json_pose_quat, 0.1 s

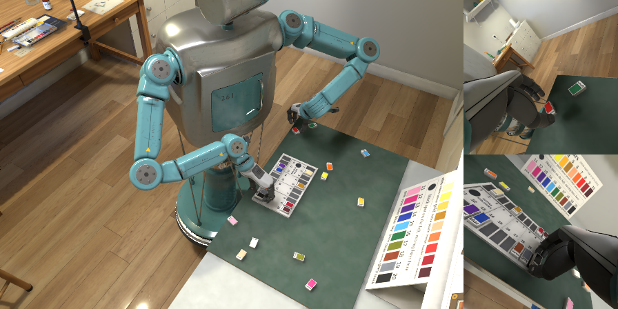R 384 -57 41, 0 0 -100, 90 43 0, 28, tips 16 25 124, 21 68 125, 4 69 125. L 192 255 47, 0 0 -100, 99 -12 0, 44, tips 15 -17 124, 21 -76 125, 4 -77 125. Base. Camera 964 -546 1102, -56 35 -75, 53 85 1
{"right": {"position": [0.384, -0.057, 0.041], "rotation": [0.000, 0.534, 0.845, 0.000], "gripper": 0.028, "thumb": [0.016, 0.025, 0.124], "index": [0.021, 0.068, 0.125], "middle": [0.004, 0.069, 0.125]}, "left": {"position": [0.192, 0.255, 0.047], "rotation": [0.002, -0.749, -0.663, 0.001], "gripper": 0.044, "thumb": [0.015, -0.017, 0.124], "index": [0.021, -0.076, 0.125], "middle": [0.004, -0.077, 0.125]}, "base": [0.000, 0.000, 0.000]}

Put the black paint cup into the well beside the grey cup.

{"right": {"position": [0.384, -0.057, 0.034], "rotation": [0.001, 0.537, 0.843, 0.000], "gripper": 0.013, "thumb": [0.016, 0.029, 0.123], "index": [0.021, 0.065, 0.124], "middle": [0.004, 0.068, 0.125]}, "left": {"position": [0.192, 0.255, 0.033], "rotation": [0.004, -0.748, -0.664, -0.001], "gripper": 0.045, "thumb": [0.016, -0.017, 0.124], "index": [0.021, -0.077, 0.125]}}
